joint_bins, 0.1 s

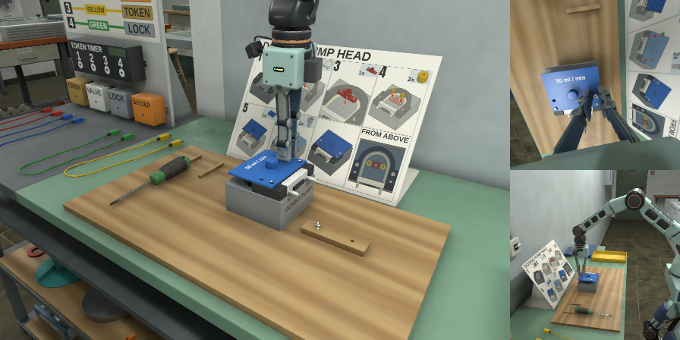R joints 2 46 -7 81 6 53 72, 611 -65 919, 1 0 -100, 99 14 1, 15. Torso joints 377. Base. Camera 65 -375 1191, 73 51 -45, 57 -82 0

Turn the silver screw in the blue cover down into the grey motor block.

135 127 138 130 119 127 88 28 128 128 128 128
